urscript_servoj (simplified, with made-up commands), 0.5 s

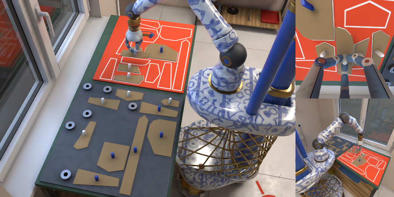R joints 31 45 14 90 -13 47 -74, 540 -189 94, -1 1 -100, 47 88 0, 9, tips 0 -13 146, 11 6 145, -11 6 146. Torso joints 520. Base. Camera 229 1014 1233, 12 -61 -78, -98 -20 0
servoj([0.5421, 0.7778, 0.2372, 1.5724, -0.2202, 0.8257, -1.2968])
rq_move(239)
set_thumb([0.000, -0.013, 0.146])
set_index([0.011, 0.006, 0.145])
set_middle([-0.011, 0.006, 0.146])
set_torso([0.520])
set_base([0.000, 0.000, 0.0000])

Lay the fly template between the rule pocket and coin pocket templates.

servoj([0.5244, 0.8490, 0.2112, 1.5828, -0.2354, 0.7313, -1.2616])
rq_move(255)
set_thumb([0.000, 0.002, 0.138])
set_index([-0.006, -0.005, 0.133])
set_middle([0.007, -0.004, 0.134])
